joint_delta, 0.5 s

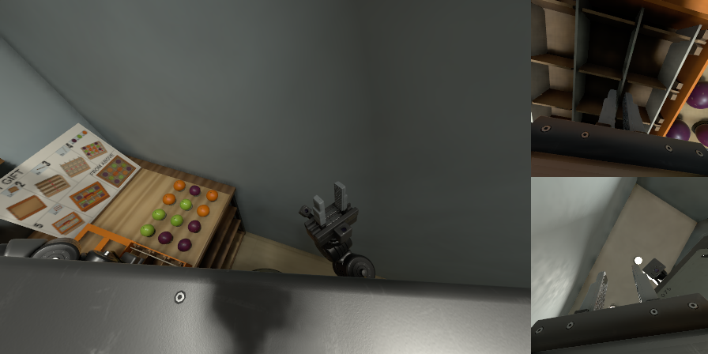R joints -21 -2 -8 129 -35 53 -6, 286 -109 482, 18 30 94, -56 82 -15, 40. L joints 38 82 -108 127 -27 -40 5, 153 443 70, 0 0 -100, 96 -27 0, 12. Torso joints 898. Base. Camera 121 4 781, 56 3 -83, 5 -100 0

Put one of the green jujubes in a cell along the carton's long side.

R501500500499500499500500 L632505614496231617481498 B500500500
